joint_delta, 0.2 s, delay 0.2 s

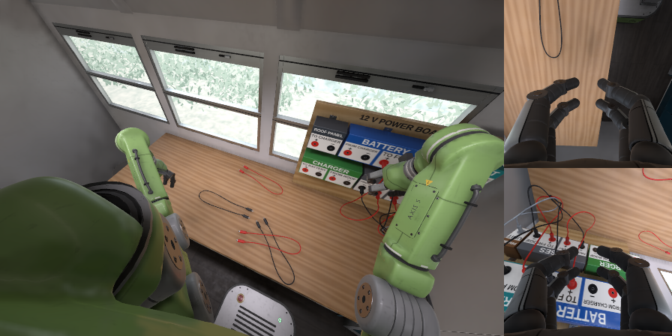R joints 1 -16 96 59 110 159 3, 529 -213 388, 38 -3 -92, -23 96 -13, 26, tips 18 -21 147, 18 21 147, -18 21 146, -18 -21 146. L joints 53 -18 86 48 65 -154 13, 324 526 223, 0 0 -100, -100 -2 0, 26, tips 18 21 147, 18 -21 147, -18 -21 147, -18 21 147. Torso joints 741. Base. Camera 102 32 824, 59 26 -76, 40 -92 0

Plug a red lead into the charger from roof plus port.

R370379479578485495420501t500501500i500499500m500500500r500500500 L500500499501499501500499t500499500i500500500m500500500r500500500 B500500500
